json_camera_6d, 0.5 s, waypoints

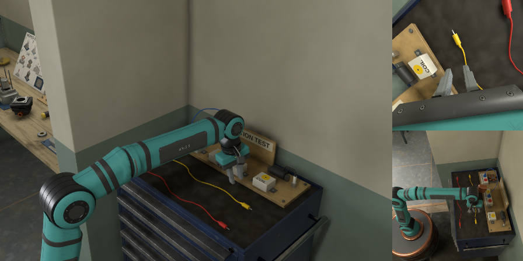R 140 166 1504, 17 83 53, -85 39 -35, 26. Camera 991, 1 -86 -50
{"arm": {"position": [0.140, 0.166, 1.504], "rotation": [0.497, 0.393, -0.773, -0.851, 0.393, -0.347], "gripper": 0.026}}

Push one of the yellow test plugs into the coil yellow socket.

{"arm": {"position": [0.161, 0.212, 1.488], "rotation": [0.649, 0.021, -0.760, -0.719, 0.342, -0.605], "gripper": 0.026}}
